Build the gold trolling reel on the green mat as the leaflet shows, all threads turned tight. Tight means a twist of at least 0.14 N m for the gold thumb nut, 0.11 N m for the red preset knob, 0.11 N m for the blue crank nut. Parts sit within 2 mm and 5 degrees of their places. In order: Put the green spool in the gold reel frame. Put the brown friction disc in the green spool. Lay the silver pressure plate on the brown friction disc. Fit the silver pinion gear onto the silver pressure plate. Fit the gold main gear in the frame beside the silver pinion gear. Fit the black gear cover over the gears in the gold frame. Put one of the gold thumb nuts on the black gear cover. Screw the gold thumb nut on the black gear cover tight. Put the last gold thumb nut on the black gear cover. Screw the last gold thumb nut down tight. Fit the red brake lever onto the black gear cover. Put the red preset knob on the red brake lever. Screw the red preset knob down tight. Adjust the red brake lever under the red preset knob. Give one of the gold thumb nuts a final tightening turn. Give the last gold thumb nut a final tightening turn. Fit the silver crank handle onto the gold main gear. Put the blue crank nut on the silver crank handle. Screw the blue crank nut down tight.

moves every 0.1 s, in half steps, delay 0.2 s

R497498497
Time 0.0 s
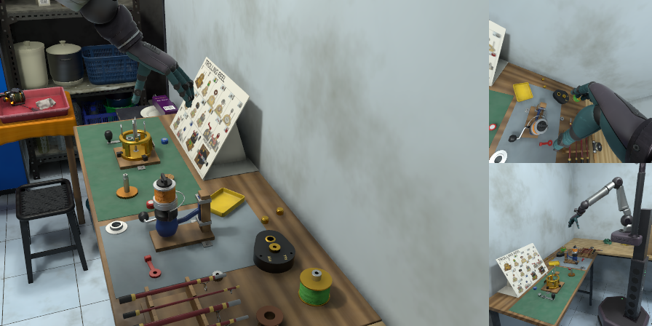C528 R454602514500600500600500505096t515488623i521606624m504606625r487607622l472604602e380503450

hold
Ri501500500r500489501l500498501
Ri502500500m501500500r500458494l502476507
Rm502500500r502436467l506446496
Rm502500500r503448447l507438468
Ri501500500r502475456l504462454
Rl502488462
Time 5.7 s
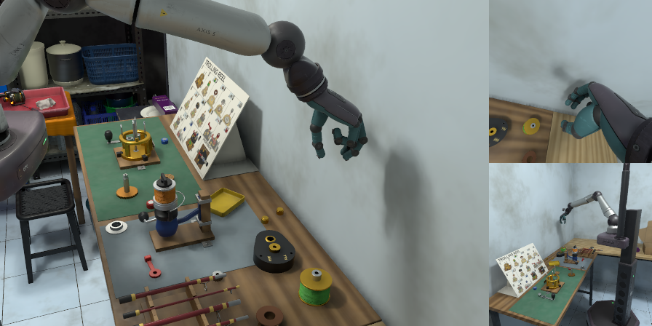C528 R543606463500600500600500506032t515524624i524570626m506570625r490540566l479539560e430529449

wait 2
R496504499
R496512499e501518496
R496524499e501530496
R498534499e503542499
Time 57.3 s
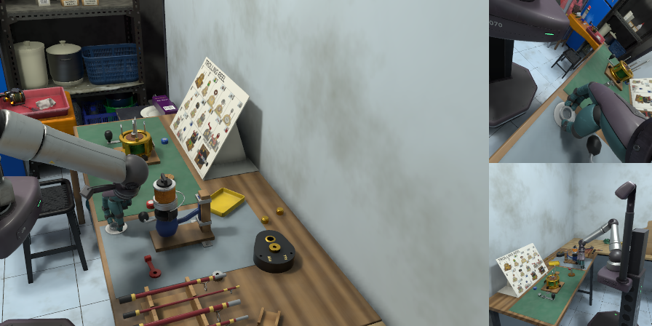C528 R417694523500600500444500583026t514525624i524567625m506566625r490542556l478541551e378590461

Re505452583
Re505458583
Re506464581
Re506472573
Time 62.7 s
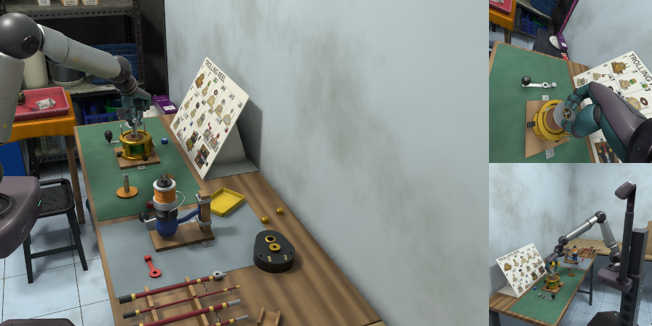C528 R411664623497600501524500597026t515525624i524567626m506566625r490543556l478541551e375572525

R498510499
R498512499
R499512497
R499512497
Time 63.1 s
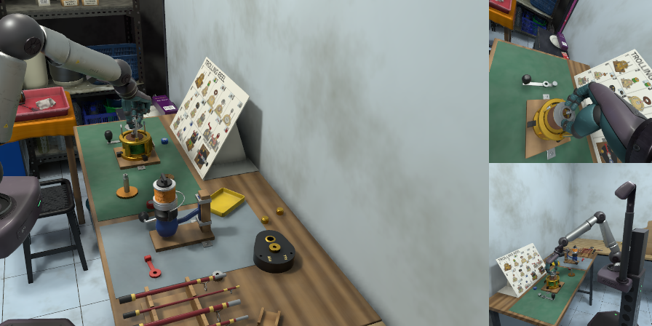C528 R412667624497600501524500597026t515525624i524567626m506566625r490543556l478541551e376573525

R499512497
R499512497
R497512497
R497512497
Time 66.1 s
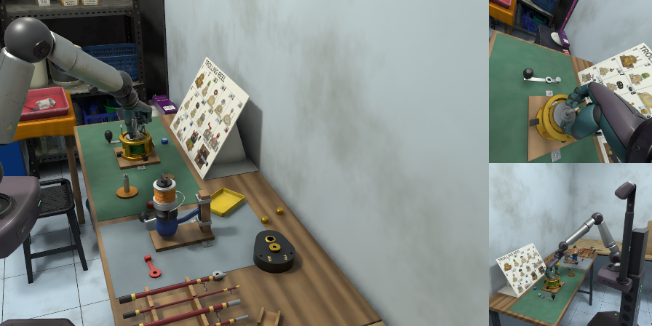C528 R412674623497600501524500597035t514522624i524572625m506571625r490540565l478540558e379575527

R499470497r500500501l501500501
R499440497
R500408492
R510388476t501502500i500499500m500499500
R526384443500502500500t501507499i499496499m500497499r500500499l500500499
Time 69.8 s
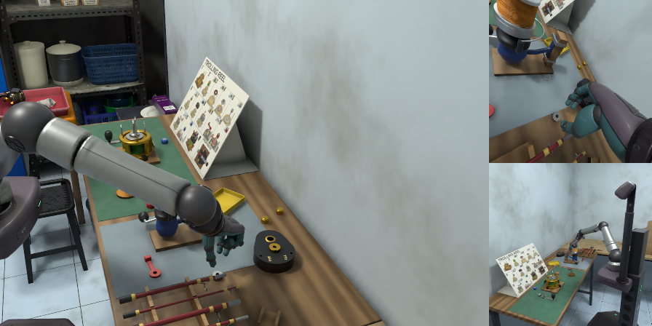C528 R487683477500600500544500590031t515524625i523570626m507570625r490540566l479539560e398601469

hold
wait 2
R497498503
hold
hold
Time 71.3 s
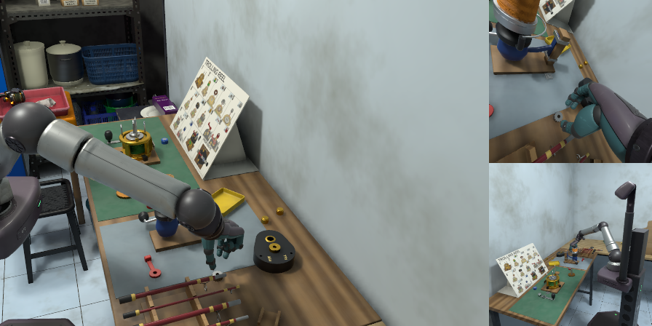C528 R487684477500600500544500590031t515524625i523570626m507570625r490540566l479539560e398601469

R498546499t500506500i500494500m500495500
R497538501
R497528501i500493500m500495500
R497514501t500505500i500493500m500495500
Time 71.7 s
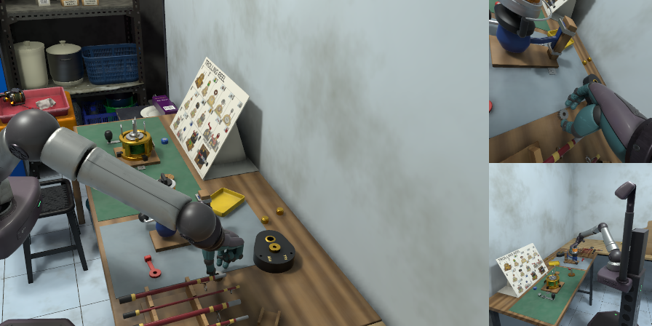C528 R487693477500600500544500590024t515528625i523566626m507566625r490540566l479539560e400604467

Rt500499500i500493500m500495500
Ri500498499m500495500
Rm500494500
Rm500494500
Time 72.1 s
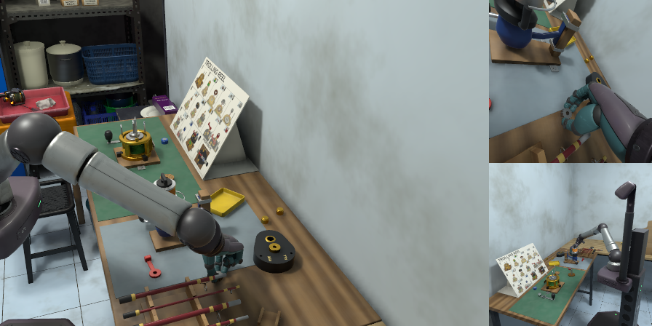C528 R487694477500600500544500590019t515527625i524561626m507561626r490540566l479539560e400605467

Rt500508498i500495499m500499499r500500499l500500499
Rt501513497i499492499m499498498r500500497l500500497
Rt500510498i499495499m500500498l501500497
Rt501510498i499495499m500497498r500500497
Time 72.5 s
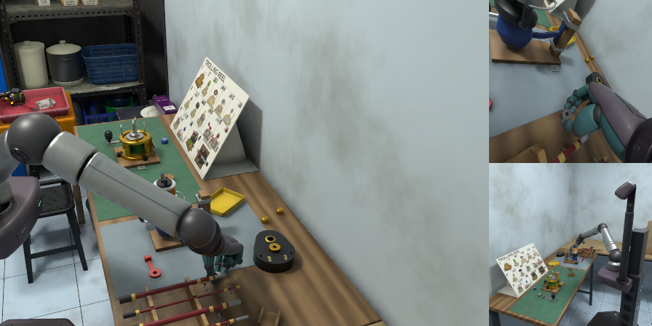C528 R487695477500600500544500590017t515528624i524560626m506559626r490540565l478539559e400605467

Rt501511497i499494498m500496498r500500497l501501498
Ri499493498l501500498
R497496501r500500497l500500498
R497476501t502511497r500500497l500500498
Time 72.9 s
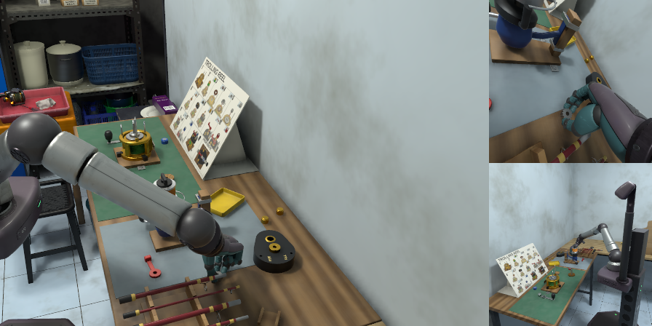C528 R487695477500600500544500590016t514529624i524560626m506560625r490540562l479540556e400605467

R498450499t502512497l500500498
R500412500i498492497r500501497l500501498
R499384502m500495498l500501498
R499358504500496500500
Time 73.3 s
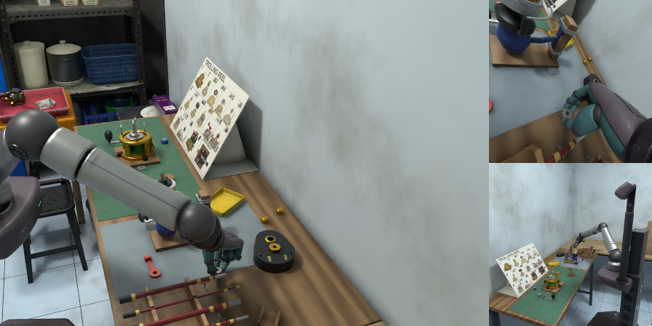C528 R487687477500600500544500590016t515529624i524560626m506560625r490540559l479540553e398602468

R493346508500492500500t502513497r500501499l500501499
R481350534500480500500l500501499
R465366564500470500500t502515496i499491497r499501499
R447406603499462502500m499495498r499501499
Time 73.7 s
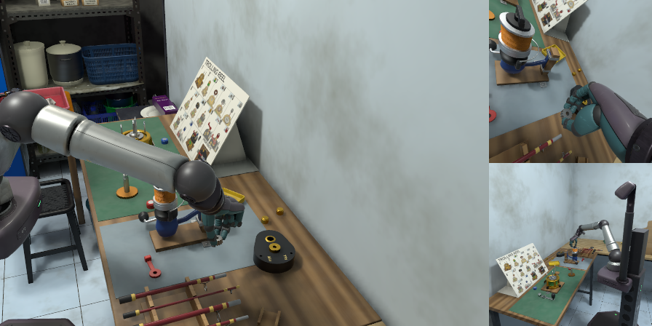C528 R486662478501600500540500592016t515529624i524560626m507559625r490541557l478542551e394594473

R433446628499460502500r499502499
R423476644501458503500i498491497
R420488647502458501500
R420494649500458500500
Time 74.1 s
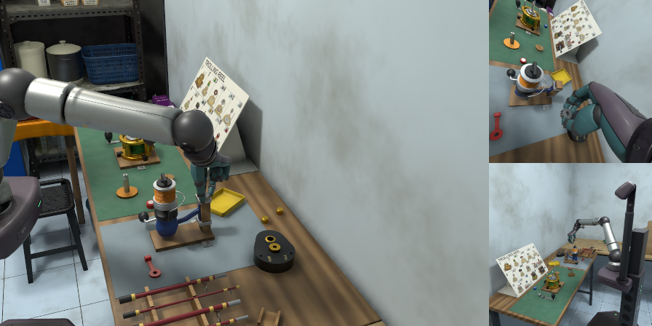C528 R476649499500600500516500599015t515529624i525560626m506559625r490543556l478542551e388585480

R420494647500458500500
R422494647500458500500
R422494647502458501500
R422494647502458501500
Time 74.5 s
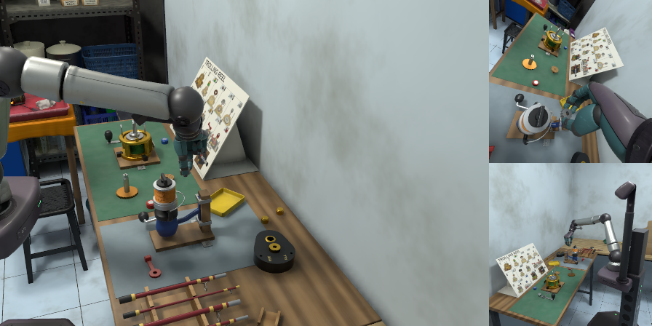C528 R462648526500600499490501600015t515529624i524560626m506559625r489543556l478542551e382578488

R420494647502458501500
R420494647500460500500i498490497
R421494645500460500500
R423492646500458500500
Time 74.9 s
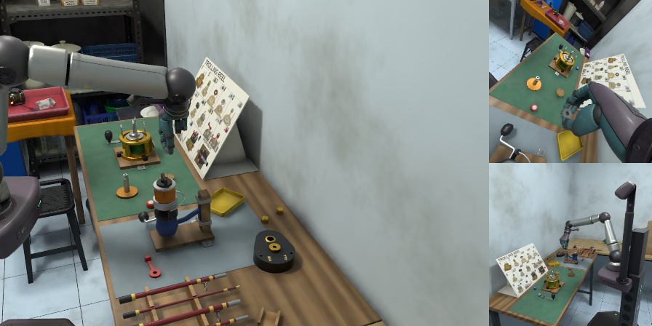C528 R448647552500600500465500594015t515529624i524560626m506559625r489543556l478542551e381576496

R423492646502458501500
R422492647502458501500
R421494645500460500500
R421494645500458500500i497489496m501496499
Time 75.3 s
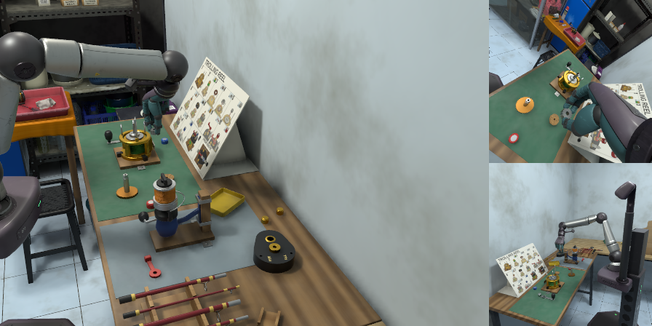C528 R435646579500600500442500582015t515529624i525560626m506559625r489543556l478542551e386577505

R421494645500460500500
R421496645502458501500
R423504639502460501500
R436530616502464501500
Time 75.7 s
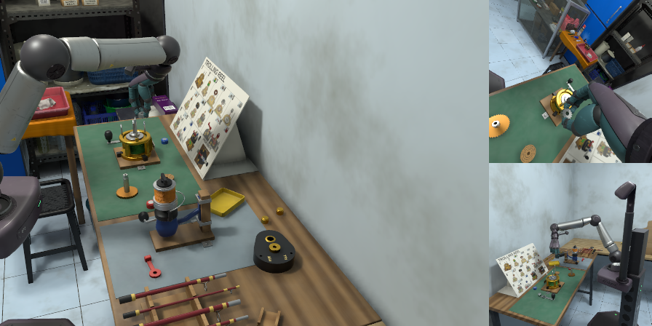C528 R421646605500600499423501564015t515529624i524560626m507559625r489543556l478542551e394583519

R452558586500472500500
R472568548500482500500
R487560521
R495536503
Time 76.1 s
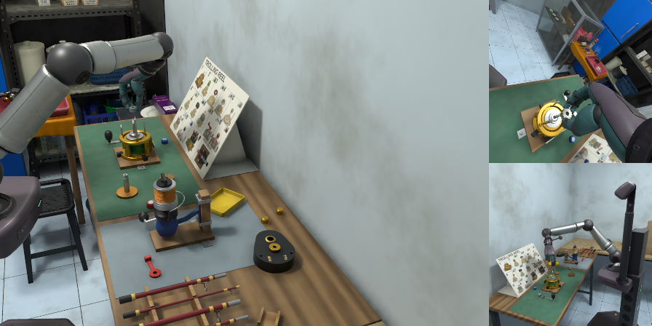C528 R411654623500600499412500548015t515529624i524560626m507559625r489543556l478542551e399591534

hold
hold
hold
hold
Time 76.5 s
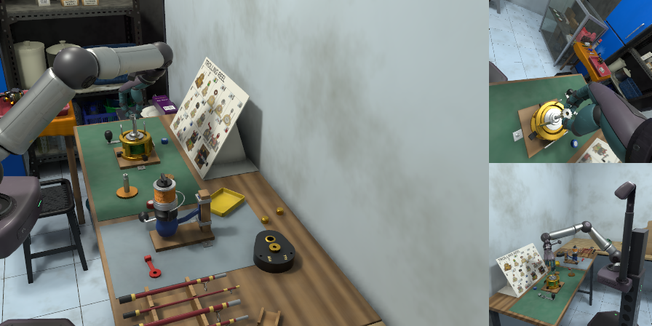C528 R411659623500600499412500547015t515529624i524560626m507559625r489543556l478542551e400593535

hold
hold
R499498496
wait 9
R497498501501500504500
R497498503500500508500
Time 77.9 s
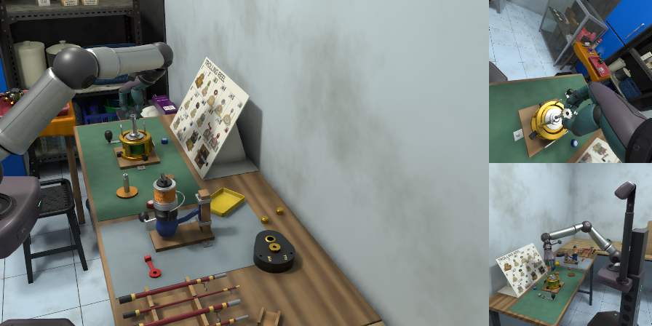C528 R411659623500600499412500547015t515529624i524560626m507559625r489543556l478542551e400593535

R497500503500500508500
hold
R496502499499502502500
R497506497
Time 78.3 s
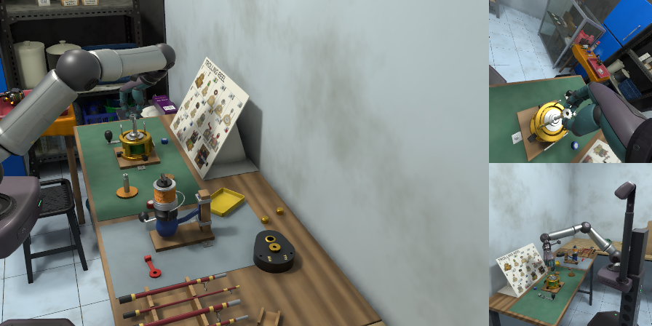C528 R411659624496600499412497547015t515529624i524560626m507559625r489543556l478542551e402594536

R499510497
R499512497500502500500
R499512497500504500500
R499512497
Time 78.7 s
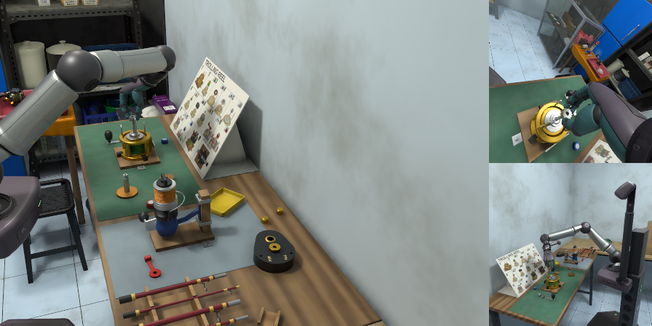C528 R411661624495600499413496548015t515529624i524560626m507559625r489543556l478542551e402595536

R499512497500504500500
R498512499
R498512499501504498500
R499512497
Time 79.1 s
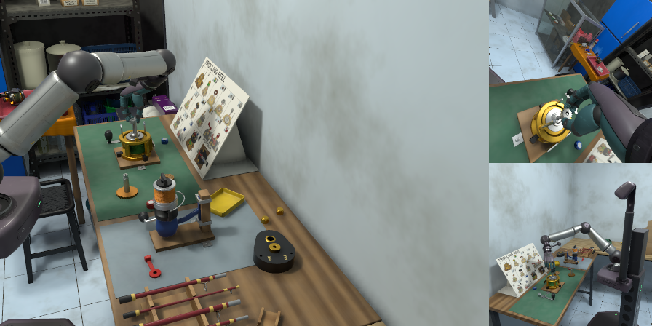C528 R411663624495600499414496550015t515529624i524560626m507559625r489543556l478542551e403595535

R499512497500504500500
R499512497
R498512499500504500500
R496512499
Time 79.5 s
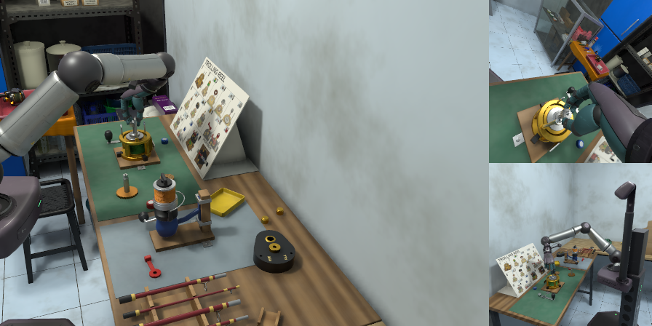C528 R411666624495600499415497552015t515529624i524560626m507559625r489543556l478542551e403595535

R497510497
R499510497500502500500
R499512497502504501500
R498512499
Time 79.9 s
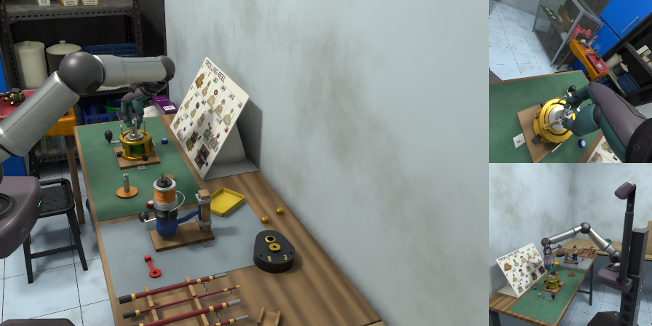C528 R411668624495600499416497553015t515529624i524560626m507559625r489543556l478542551e403596535

R499512497500504500500
R498512499
R497510497
R497506497
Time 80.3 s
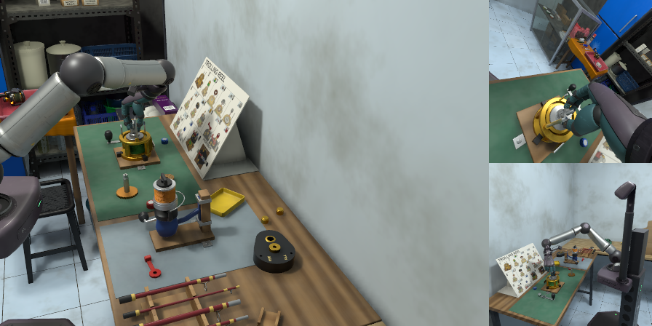C528 R411671624495600499417496555015t515529624i524560626m507559625r489543556l478542551e404596535

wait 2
Rt502512497i498490496m499497498
Rt501505499i499496499m500499500
Rt500499500i500501500m500501500
Rt500497500i500503500m501503500
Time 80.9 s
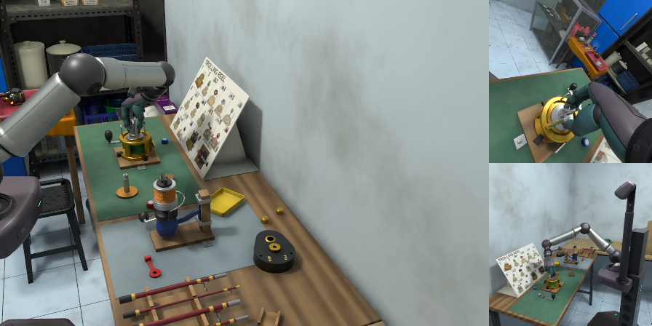C528 R411671624495600499417497556015t515529624i524560626m506559625r489543556l478542551e404596535

Rt500496500i500505500m500505500
Rt500495500i500508500m500508500r500498504l501498502
Rt500498500i500506500m500506500r500499503l500499503
Rt500501500i500503500m500503500r500498507l501498506
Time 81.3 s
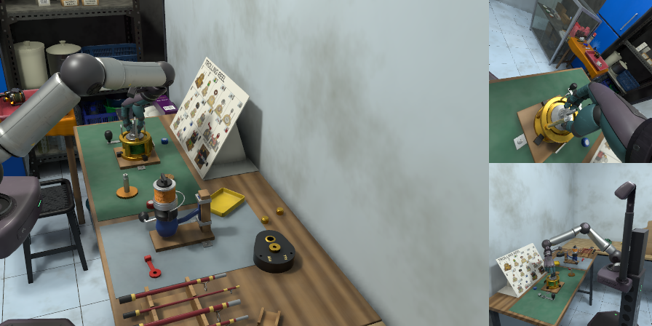C528 R411672624495600499417497556023t515525625i524564626m507563625r489543556l478542551e404596535

Rt500503500r500500504l500500504
R498498499i500499500r500500504l500500502
Rr500500502l500500502
Rr500500502
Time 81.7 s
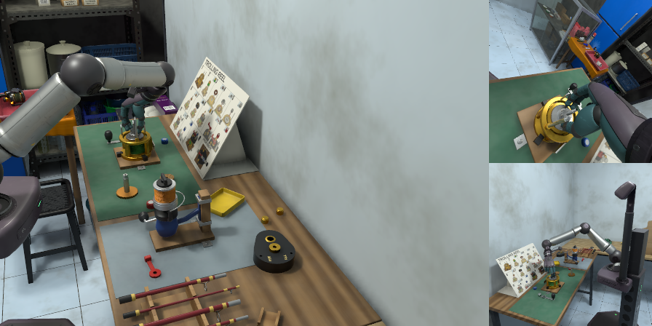C528 R411672624495600499417497556027t515525625i524568626m507567625r490541562l478540556e404596535

Rr500500502
Rl501500501
R499496497r500499501
R499480497l501500501
R499456497r500499501l500499501
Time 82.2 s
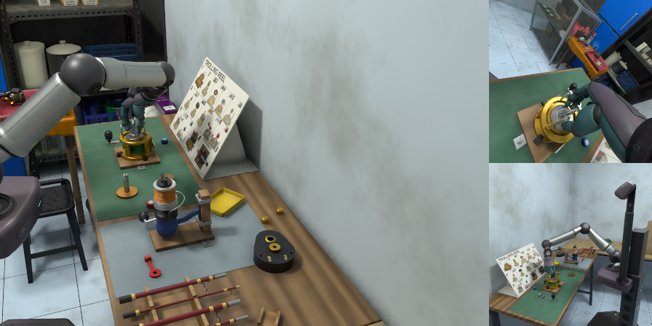C528 R411672624495600499417497556026t515526625i524567626m507567625r490541565l479540559e404596535

R499420497
R497390495
R500374475501504498500
R500376448501508498500e453442456
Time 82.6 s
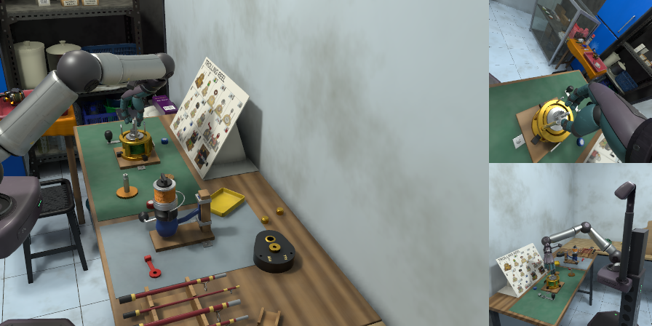C528 R411660624495600499417497556026t515526625i524567626m507567625r490540566l478539560e401593534

R504428407501512498500
R505494376501512498500
R510552356501514498500
R510576354501514498500
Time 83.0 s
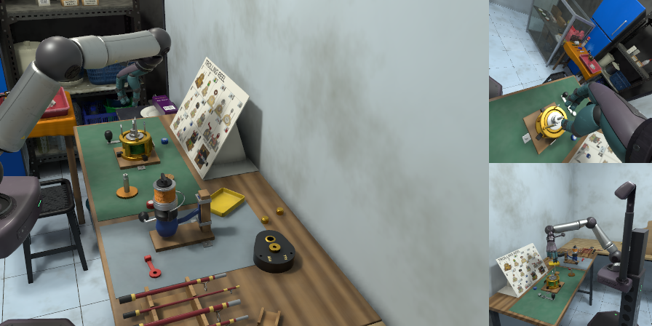C528 R412646610497600500420497560026t515526625i524567626m507567625r490540566l478539560e393582522

R508584354501514496500
R508584356499514496500
R507578366499514496500
R506570380499512497500
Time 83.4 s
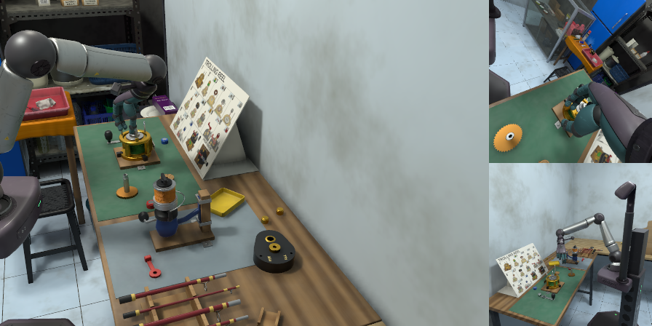C528 R414660585499600501426499567026t515526625i524567626m507567625r490540566l478539560e385576506

R504560413501508498500
R503550444500506500500
R500534473
hold
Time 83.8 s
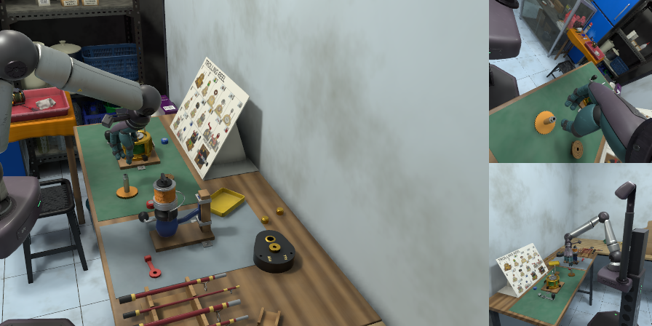C528 R415672568500600501430499572026t515526625i524567626m507567625r490540566l478539560e382575499

hold
hold
hold
hold
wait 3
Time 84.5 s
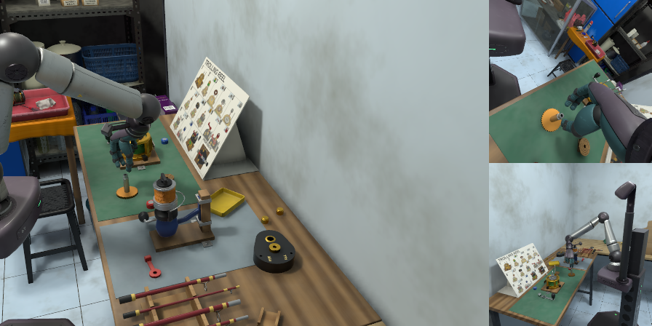C528 R415674566500600501431499572026t515526625i524567626m507567625r490540566l478539560e382576498

R499516497
R499534497499500497500
R499546497
R499546497t500506500i500494500m500495500
R499538497
R499528497500500500500t500506500i500493500m500494500
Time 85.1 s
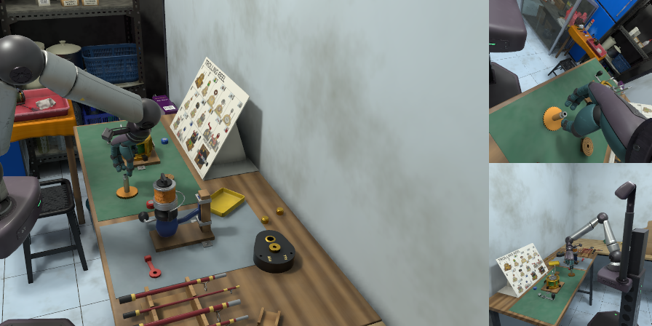C528 R415680566500600500431500572026t515526625i524567626m507567625r490540566l478539560e386578498

Rt500505500i500493500m500494500
Rt500505500i500493500m500494500
Rt500505500i500493500m500494500
Rt500502499i500497499m500499499
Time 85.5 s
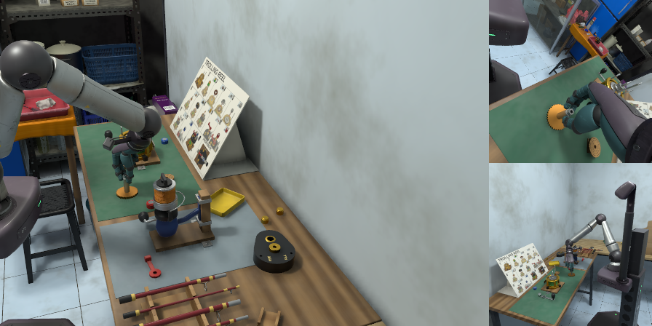C528 R415685566500600500431500572011t515533625i524559626m507560626r490540566l478539560e389580498

Rt501508497i499495498m499497498r500500499l501500499
Rt502515495i498493497m499494497r500500497l501500497
Rt502519493i497490496m499492496
Rr500500497
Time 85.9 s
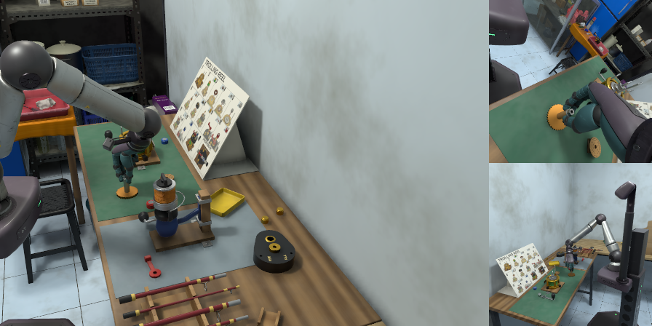C528 R415685566500600500431500572007t515535624i524556626m506557625r490540565l479539558e389580498

Rm500492497r500500497l501501497
Ri498490496
Rr500500497
R498496499r500501497l500500498
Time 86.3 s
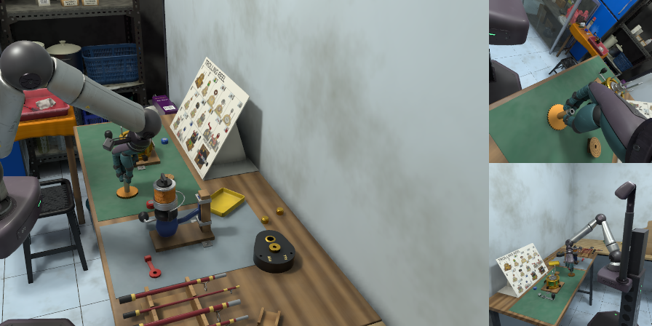C528 R415685566500600500431500572006t515536624i524556626m506557625r490540561l479540555e389580498

R498480499
R499458502500502500500r500501497l500500498
R498430512500512500500
R498408527500526500500
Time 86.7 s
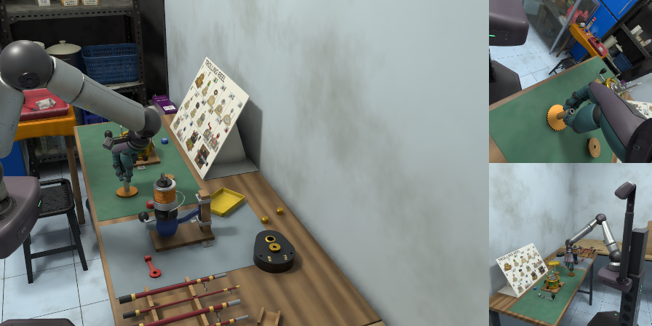C528 R415682566500600500431500572006t515536624i524556626m506557626r490541558l479540553e387579498

R498402552500542500500m499492496r500501499l500501499
R498404575500554500500
R496410593500560500500
R496414599501562498500r499501499l500501499
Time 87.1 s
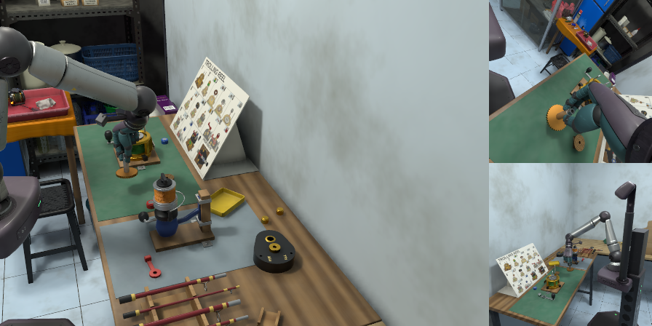C528 R415666574500600499448501586006t514536624i524556626m506557625r490542557l478541551e375572501

R497416602503564499500
R498416600503564499500
R498414600503564499500
R497416597503562499500
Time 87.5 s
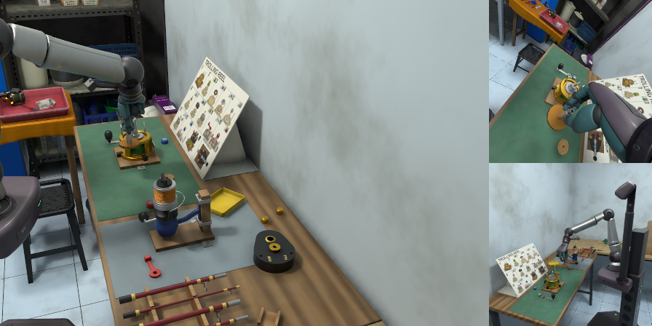C528 R415651593500600499485501599005t514536624i524556626m506557625r489542556l478542551e365567508

R496430593503558499500
R497452583502550501500
R497486556502534501500
R497514529502520501500
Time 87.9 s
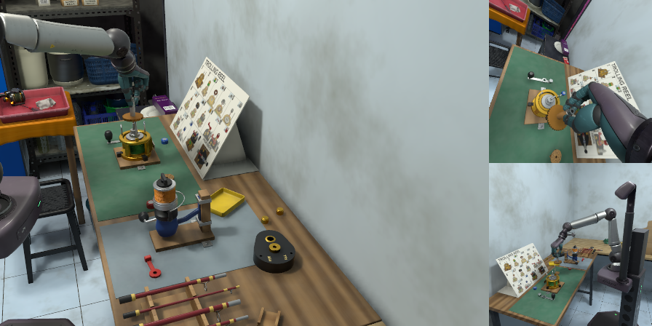C528 R415639610500600499520500598005t514536624i524556626m506557625r489542556l478542551e360566514

R498520508
R498512499
hold
hold
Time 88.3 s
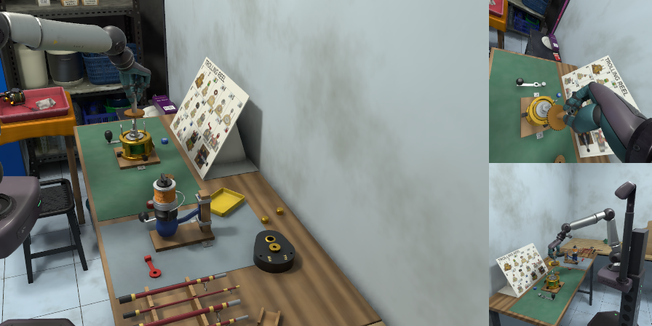C528 R415642614500600500529500596005t514536624i524556626m506557625r489542556l478542551e361567516

hold
hold
hold
hold
hold
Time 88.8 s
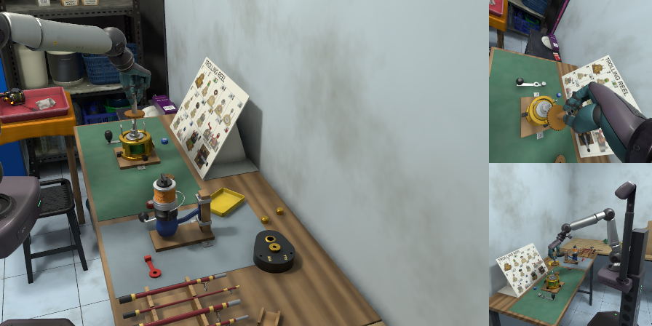C528 R415642614500600500529500596005t514536624i524556626m506557625r489542556l478542551e361567516

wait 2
R497496497503500497500t502516495i497489496m500492496r500501500
R495496494506500494500
R496500492
R497506495505500497500
R499510497
R499512497
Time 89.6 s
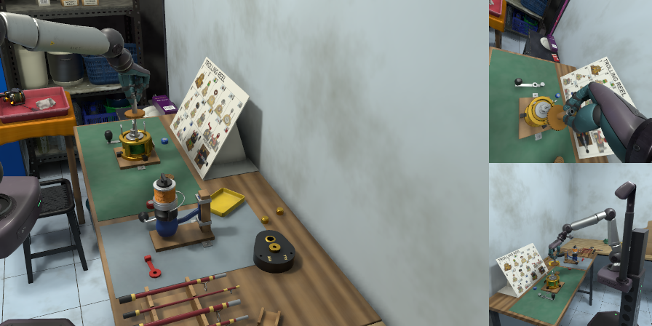C528 R415642613503600503529497596006t514535624i524556626m506557625r490543556l478542551e359566515

R499512497
R497512497
R499512497
R499510497
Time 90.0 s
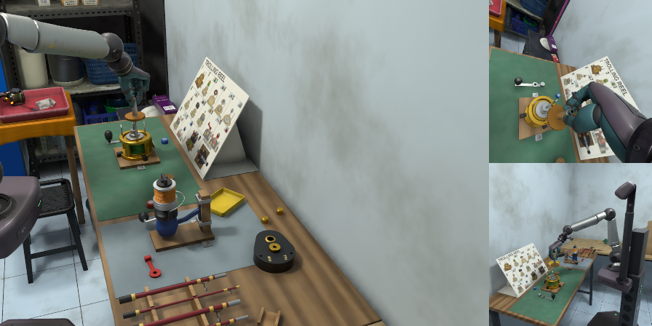C528 R415644613503600504529496596006t514535624i523556626m506557625r490543556l478542551e360566515

R499510497
R497510497
R497510497
hold
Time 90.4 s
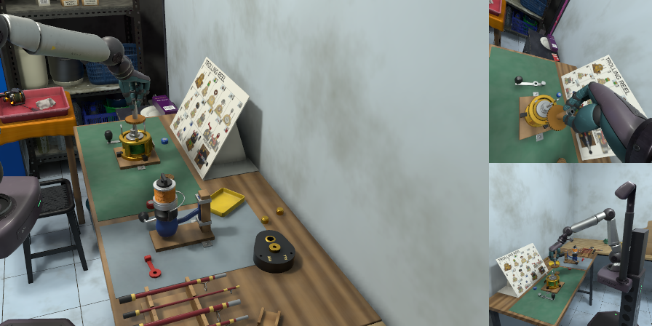C528 R415647613503600504529496596006t514535624i523556626m506557625r490543556l478542551e361567515

hold
hold
R499514497
R499534497
